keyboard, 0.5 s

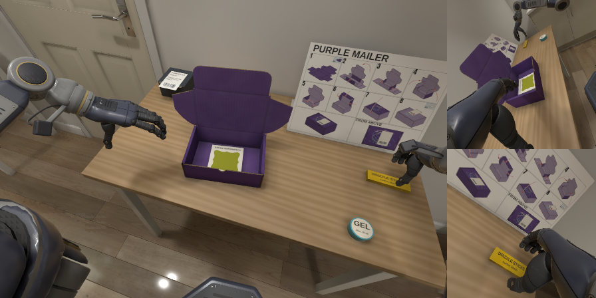R 498 525 333, 0 100 0, 37 0 93, 65, tips 15 6 125, 21 87 126, 4 87 125, -12 88 122, -28 90 109. L -227 438 367, 13 99 2, -98 14 -14, 96, tips 16 25 115, 21 -118 116, 4 -120 117, -12 -120 113, -28 -115 95. Base. Head 12 52. Camera 1385, 0 79 62, 100 0 0

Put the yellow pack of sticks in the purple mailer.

R> d7 f51 w7 e1 x11 thumb 0 5 0 index 0 -6 0 middle 0 -7 0 ring 0 -8 0 little -1 -8 1
